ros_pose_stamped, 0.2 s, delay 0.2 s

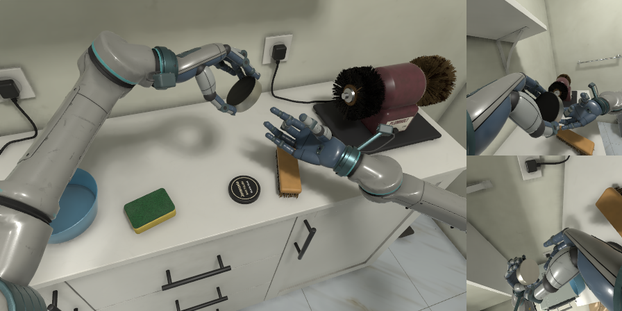R 556 83 210, 13 77 62, 78 31 -54, 63, tips 15 -10 122, 21 96 121, 5 40 110, -12 92 120, -28 102 98. L 564 177 269, -8 -67 -74, -67 58 -46, 62, tips 15 -9 123, 21 -86 123, 4 -86 123, -12 -80 119, -28 -82 106. Camera 114 260 610, 65 -11 -75, -12 -99 5
right_pose: {position: {x: 0.5557, y: 0.0832, z: 0.2099}, orientation: {x: -0.412, y: -0.137, z: -0.421, w: 0.797}}
right_gripper: {position: 0.0629}
right_thumb: {thumb_x: 0.0150, thumb_y: -0.0099, thumb_z: 0.1220}
right_index: {index_x: 0.0213, index_y: 0.0961, index_z: 0.1213}
right_middle: {middle_x: 0.0052, middle_y: 0.0400, middle_z: 0.1097}
right_ring: {ring_x: -0.0123, ring_y: 0.0919, ring_z: 0.1195}
right_little: {little_x: -0.0284, little_y: 0.1015, little_z: 0.0984}
left_pose: {position: {x: 0.5645, y: 0.1767, z: 0.2687}, orientation: {x: 0.324, y: -0.874, z: 0.324, w: 0.164}}
left_gripper: {position: 0.0622}
left_thumb: {thumb_x: 0.0153, thumb_y: -0.0089, thumb_z: 0.1230}
left_index: {index_x: 0.0215, index_y: -0.0858, index_z: 0.1229}
left_middle: {middle_x: 0.0037, middle_y: -0.0864, middle_z: 0.1229}
left_ring: {ring_x: -0.0123, ring_y: -0.0796, ring_z: 0.1193}
left_little: {little_x: -0.0277, little_y: -0.0816, little_z: 0.1064}

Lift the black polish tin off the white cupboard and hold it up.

right_pose: {position: {x: 0.5567, y: 0.0895, z: 0.2116}, orientation: {x: -0.396, y: -0.109, z: -0.428, w: 0.805}}
right_gripper: {position: 0.0634}
right_thumb: {thumb_x: 0.0148, thumb_y: -0.0097, thumb_z: 0.1220}
right_index: {index_x: 0.0213, index_y: 0.0964, index_z: 0.1211}
right_middle: {middle_x: 0.0049, middle_y: 0.0403, middle_z: 0.1097}
right_ring: {ring_x: -0.0123, ring_y: 0.0917, ring_z: 0.1196}
left_pose: {position: {x: 0.5539, y: 0.1380, z: 0.2538}, orientation: {x: 0.274, y: -0.864, z: 0.375, w: 0.192}}
left_gripper: {position: 0.0474}
left_thumb: {thumb_x: 0.0160, thumb_y: -0.0460, thumb_z: 0.1130}
left_index: {index_x: 0.0204, index_y: -0.0618, index_z: 0.1211}
left_middle: {middle_x: 0.0046, middle_y: -0.0715, middle_z: 0.1208}
left_ring: {ring_x: -0.0123, ring_y: -0.0759, ring_z: 0.1187}
left_little: {little_x: -0.0278, little_y: -0.0816, little_z: 0.1068}
